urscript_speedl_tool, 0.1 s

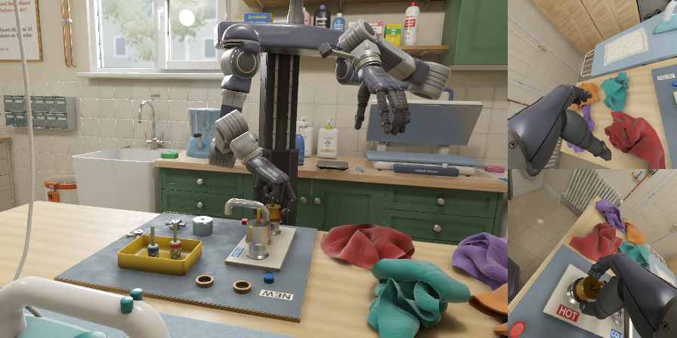R 55 266 874, -1 100 -1, 96 1 -29, 49, tips 15 15 124, 24 79 126, 6 79 125, -10 40 63, -22 39 58. L 267 42 783, 0 100 0, -28 0 96, 96, tips 15 12 123, 21 -106 124, 4 -106 125, -13 -107 122, -28 -104 102. Base. Camera 352, 0 18 98, 100 -3 0

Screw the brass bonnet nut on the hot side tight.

speedl(in_tool([0.001, -0.008, -0.002, 0.08, -0.03, -1.97]), a=5) # right
rq_move(125) # right
set_thumb([0.000, 0.000, 0.000]) # right
set_index([0.000, 0.000, 0.000]) # right
set_middle([0.000, 0.000, 0.000]) # right
set_ring([0.000, 0.000, 0.000]) # right
set_little([0.007, -0.002, 0.015]) # right
speedl(in_tool([0.004, 0.000, 0.000, 0.00, 0.00, 0.00]), a=5) # left
rq_move(0) # left
set_thumb([0.000, 0.000, 0.000]) # left
set_index([0.000, 0.000, 0.000]) # left
set_middle([0.000, 0.000, 0.000]) # left
set_ring([0.000, 0.000, 0.000]) # left
set_little([0.000, 0.000, 0.000]) # left
set_base([0.000, 0.000, 0.00])
